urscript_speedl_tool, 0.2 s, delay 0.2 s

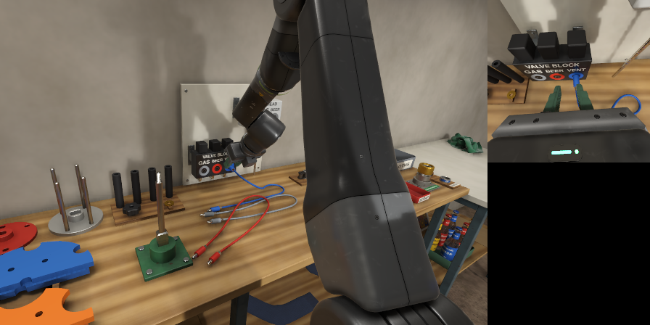R -13 345 798, -38 71 59, 84 0 55, 30. Camera 1360, 3 39 92, 100 -7 0

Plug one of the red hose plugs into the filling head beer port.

speedl(in_tool([-0.042, -0.084, -0.043, 0.47, -0.10, -0.50]), a=5)
rq_move(186)
